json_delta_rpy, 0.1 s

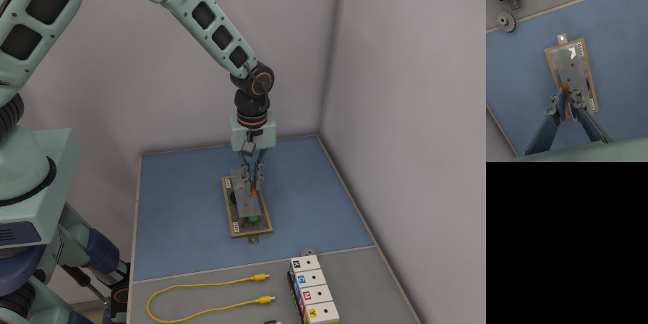R 500 79 900, 0 0 -100, -100 -4 0, 9. Camera 411 -572 1515, 8 76 -64, 99 -12 -2

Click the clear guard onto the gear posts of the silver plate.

{"arm": {"position": {"x": 0.1, "y": -0.1, "z": -1.7}, "grip": 0.00}}
